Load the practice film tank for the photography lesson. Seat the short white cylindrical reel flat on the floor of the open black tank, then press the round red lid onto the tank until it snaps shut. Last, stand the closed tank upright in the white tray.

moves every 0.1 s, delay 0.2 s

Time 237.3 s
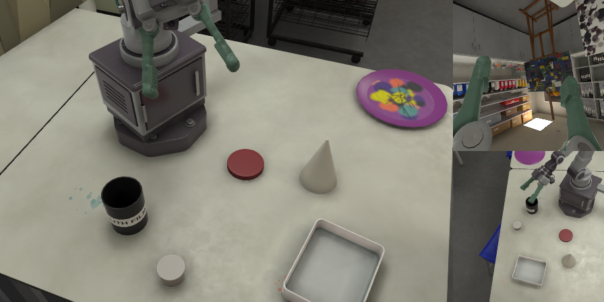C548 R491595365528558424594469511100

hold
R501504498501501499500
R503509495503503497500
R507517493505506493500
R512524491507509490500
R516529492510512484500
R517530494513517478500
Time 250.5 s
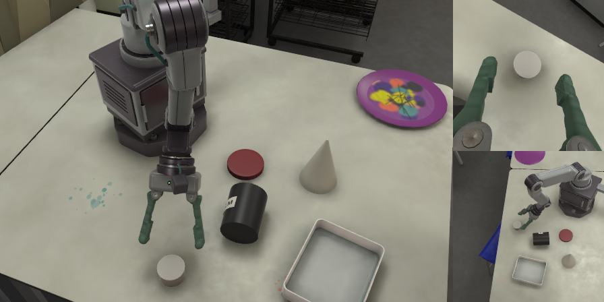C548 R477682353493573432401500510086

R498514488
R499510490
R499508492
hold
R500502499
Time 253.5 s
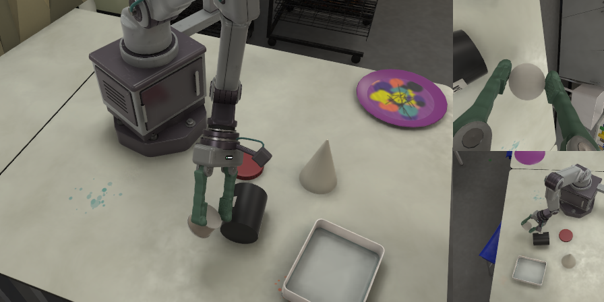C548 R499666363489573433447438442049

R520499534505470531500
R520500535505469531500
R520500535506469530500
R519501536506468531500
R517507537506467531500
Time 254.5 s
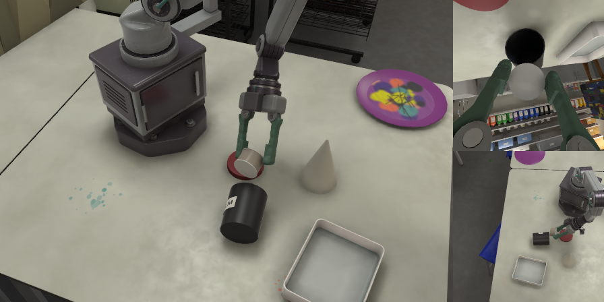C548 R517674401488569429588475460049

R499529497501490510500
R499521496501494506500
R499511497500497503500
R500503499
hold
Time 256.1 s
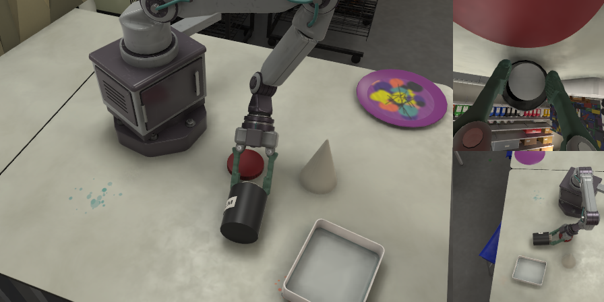C548 R515691392488568428597492476050

R500500500500500500528
hold
hold
hold
hold
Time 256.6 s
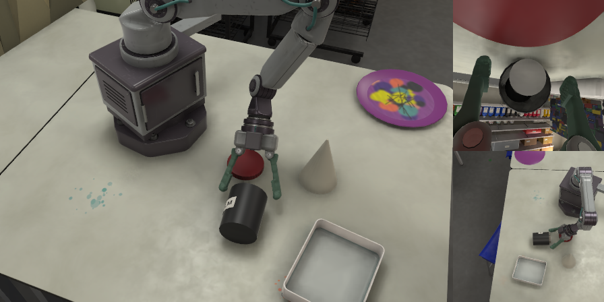C548 R514691391488568428597492476100

hold
hold
hold
R498497493501501500500
R496494486
R495492481501501500500
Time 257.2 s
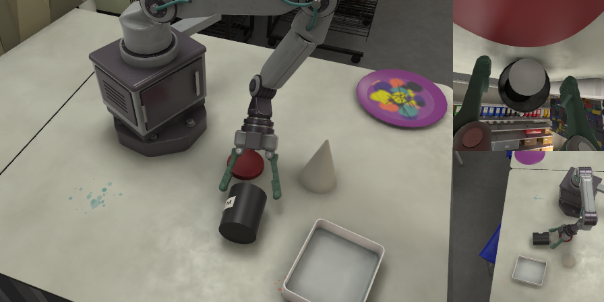C548 R514691391488568428597492476100

R494493478501501500500
R495495479
R496497482
R496499486
R496501489
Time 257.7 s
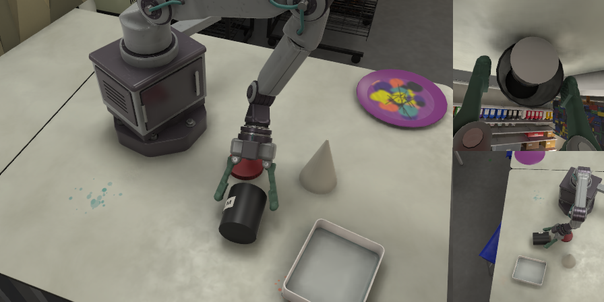C548 R512688381486570430596493474100

R498501493
hold
hold
R500500500500500500460
R500500500500500500460
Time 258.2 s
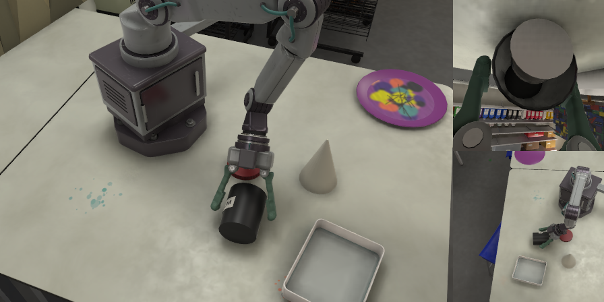C548 R510688376486569429596493474100

R500500500500500500460
R500500500500500500460
R500500500500500500490
R500500500500500500490
R500501500500500500490
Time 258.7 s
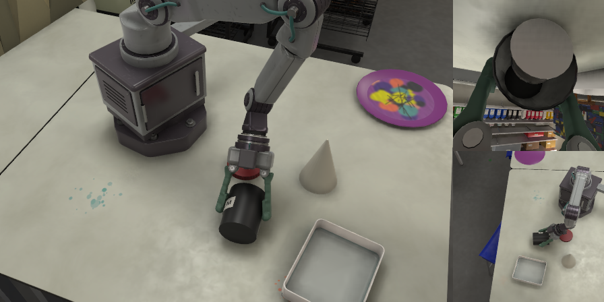C548 R510688376486569429596493474078

hold
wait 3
R500496501503504495500
R500490501507509490500
R501483500510516484500
R500479500511523479500
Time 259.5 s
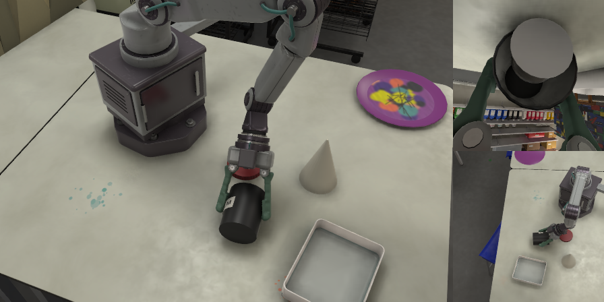C548 R510687377487572432595489470077

R499481500507530476500
R498487498501535476500
R498493496496537476500
R498497495494537477500
R498498495492537477500
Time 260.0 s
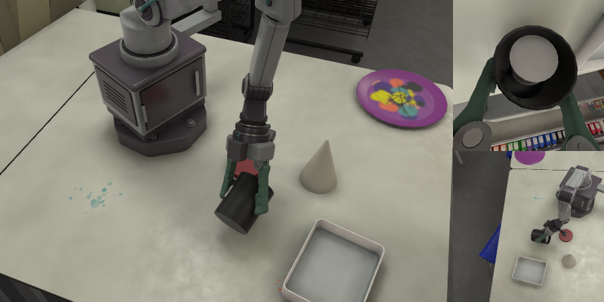C548 R510678376490584446557461428077

R498498494491538477500
R497499494491537476500
R497499494491536475500
R497498495490536475500
R498498495490536475500
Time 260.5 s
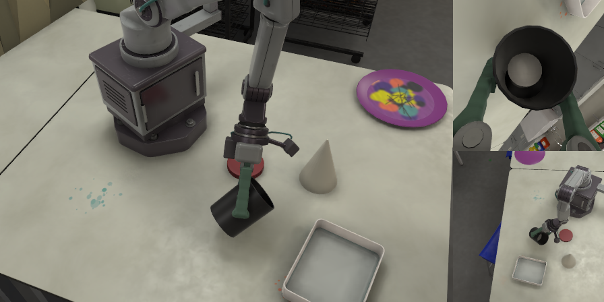C548 R508678373488580442479441422077

R498499495491535474500
R498500495491535474500
R498502496490534473500
R499504496490533473500
R499507498491531474500
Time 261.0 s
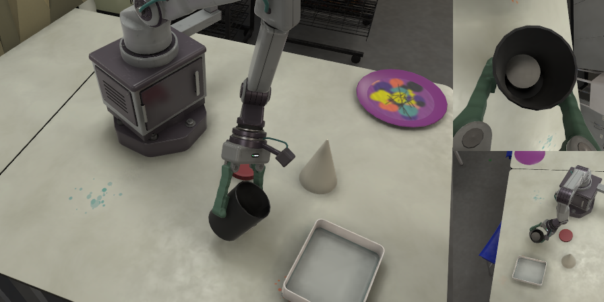C548 R507678370485576437415458469077

R499508498491528477500
R499507499493521482500
R500505500496514487500
R500502500498507493500
hold
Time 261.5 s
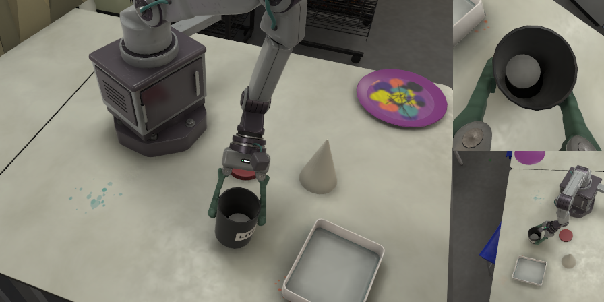C548 R507682369485572432402496518077

hold
R500505501
R500510501
R500510500
R500508500
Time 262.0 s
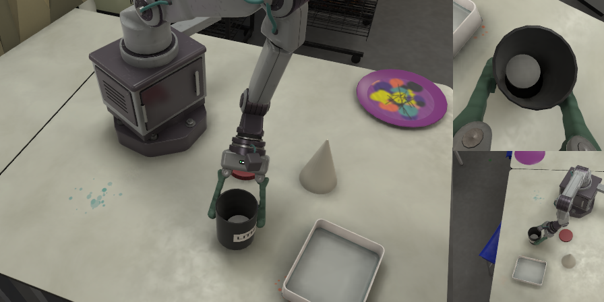C548 R507684369485572432402500522077

hold
hold
hold
R500501500500500500523
hold
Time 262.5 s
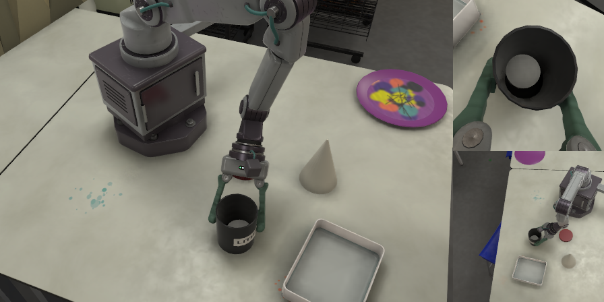C548 R507686369485572432402500522077

hold
hold
hold
hold
R502494508
R504487518501501500500
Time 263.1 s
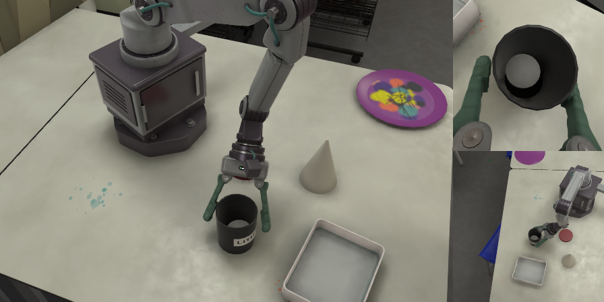C548 R507687369485572432402500522100

R505484528
R506485536502500500500
R506491545502500500500
R505497551502500500500
R505502554503499500500
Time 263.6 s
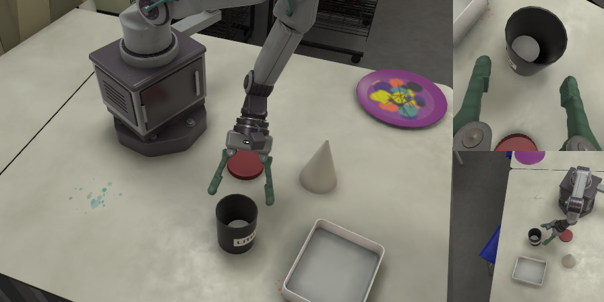C548 R510680386485574434403500522100

R505504555503498499500
R506506554502497499500
R506507550502497500500
R505509538502498500500
R505509525501499500500
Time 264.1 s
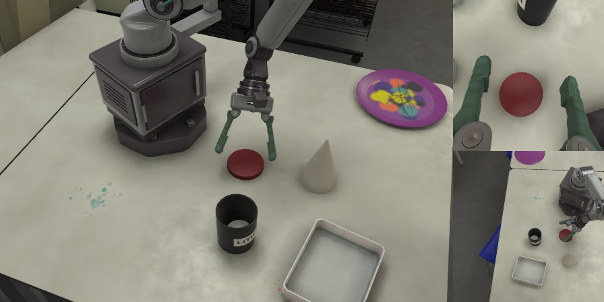C548 R513682414488576436402500518100

R503506513
hold
hold
hold
hold
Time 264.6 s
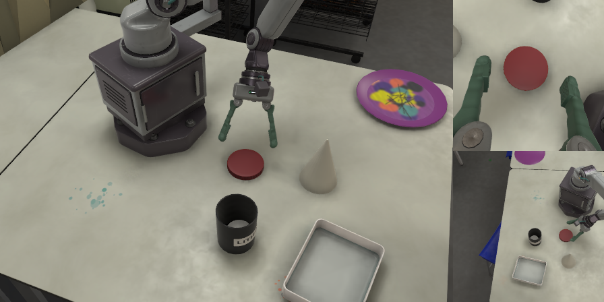C548 R514684421489576436402500517100

R500508496
R499516492
R498520490
R498520489
R498517490
R499512493
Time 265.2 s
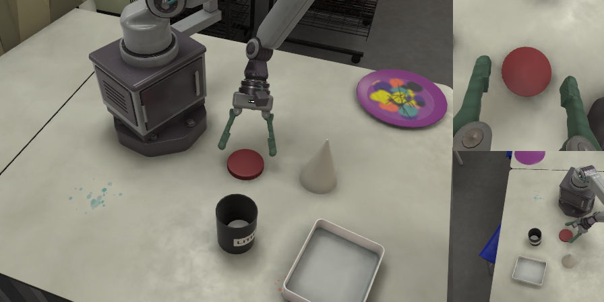C548 R514691418489576436402500517100

R499506496
hold
hold
R500500500500500500460
R500500500500500500460
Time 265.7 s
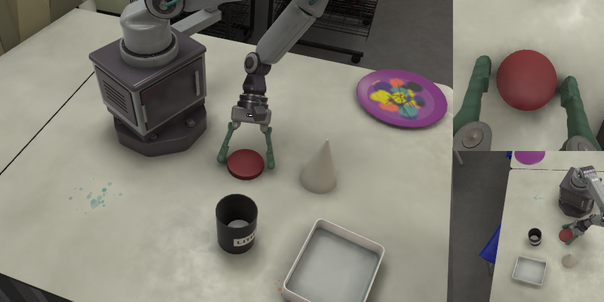C548 R513695415489576436401500517100

R500500500500500500460
R500500500500500500460
R500500500500500500490
R500500500500500500490
R500500500500500500490
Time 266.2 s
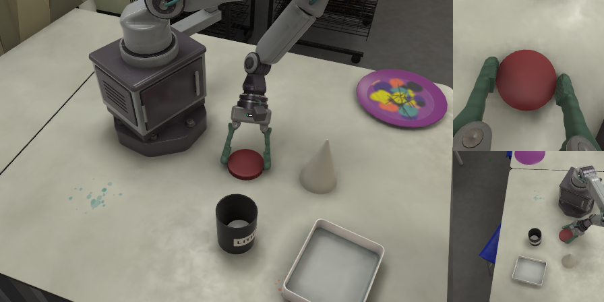C548 R513695415489576436401500517082

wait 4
R500491498
R499480496500501500500
R498471489501502500500
R498466481500504500500
R497465470500505500500
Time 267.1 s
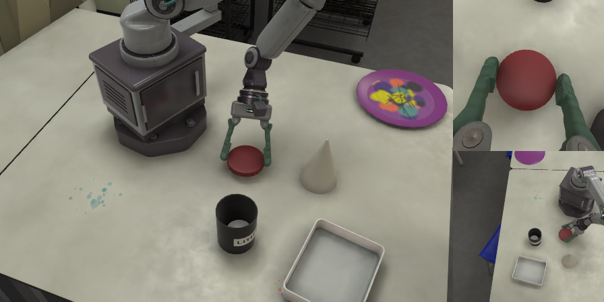C548 R513688413488577437402500519082

R496466463500505500500
R495467459500504500500
R496468458500503500500
R495473455
R494481452499499500500
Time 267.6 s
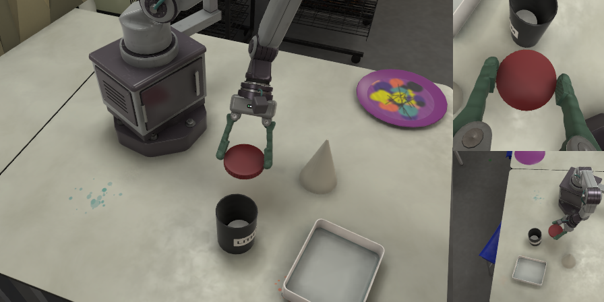C548 R510669393483578440404500527082

R493492451498496500500
R494501455498495500500
R496508467498496501500
R498511480
R499509491
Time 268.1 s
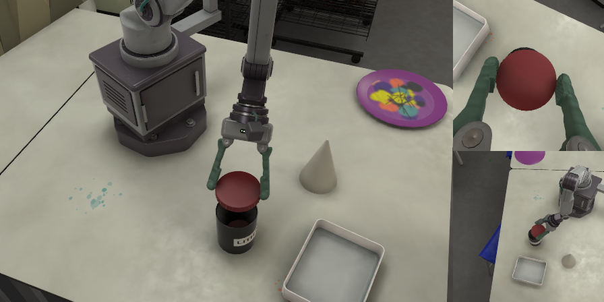C548 R507666370486577438403500522082

hold
hold
hold
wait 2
R500502500
R500505501
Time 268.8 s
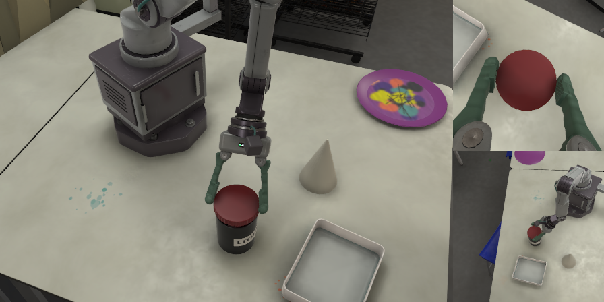C548 R506668367486576437402500522082

R500506501
R500506501
R500506500
R501505500
R500505500
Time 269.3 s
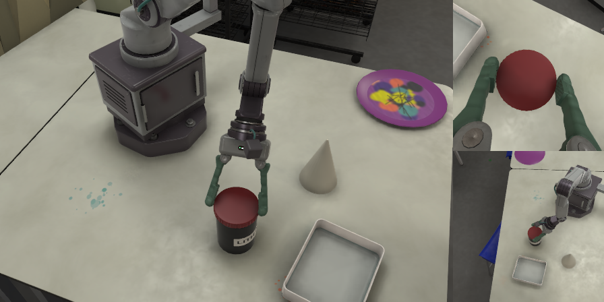C548 R506671368486576437402500522082

R500506501
R500508501
R500508500
R500508500
R500509500
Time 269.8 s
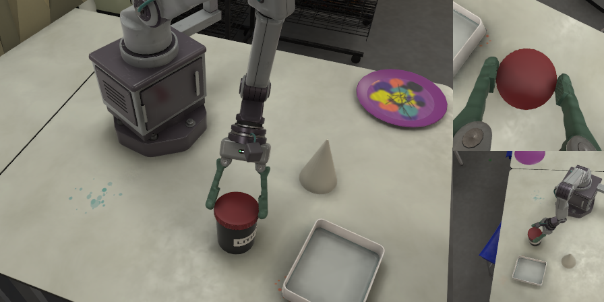C548 R507673368486576436402500522082

R499511500
R499513499
R499515499
R499517499
R500500500501500500500
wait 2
R500501500
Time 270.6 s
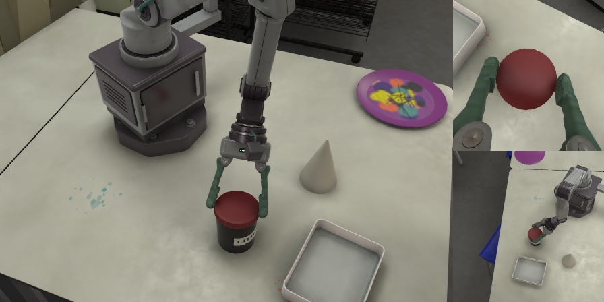C548 R507672368486576437402500522082

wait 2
R500499501502500499500
R500498500505500499500
R499497499506500498500
R500497498505500498500
R500499499504500499500
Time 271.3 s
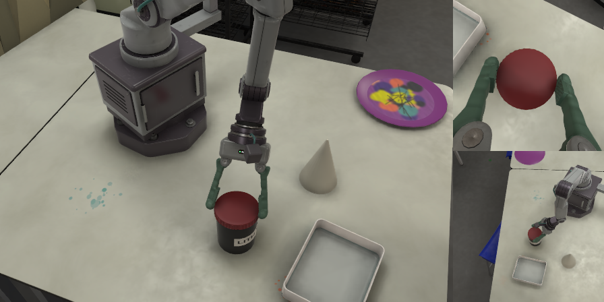C548 R507672368486579440402500522082

R500502499503500500500
R500504500503500500500
R500504500503500499500
R500504500502500499500
R500504500
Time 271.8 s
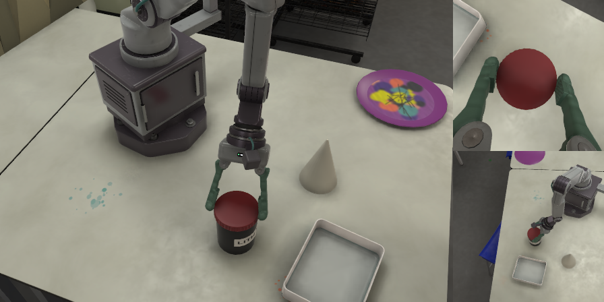C548 R507673367488583446402500522082

R500505500
R500505500
R500507500
R500509500
R500510500
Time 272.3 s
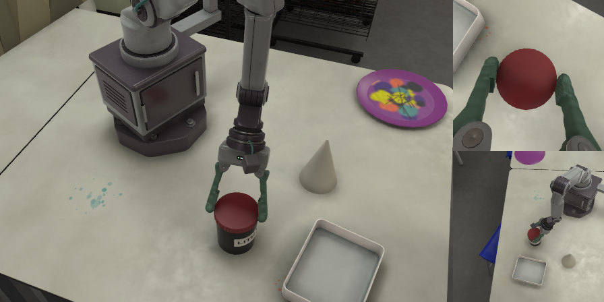C548 R507674367488584447402500522082

R499512500
R499514500
R499516500
R500517499
R500500500501500500500
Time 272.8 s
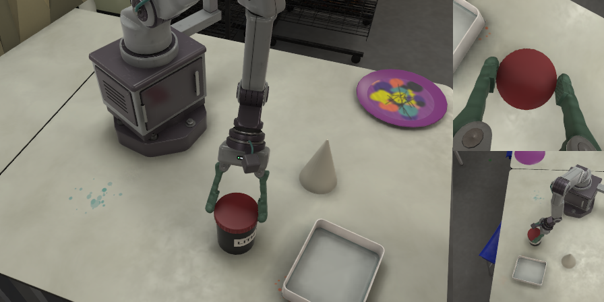C548 R507674367488583446402500522082

hold
hold
hold
hold
hold
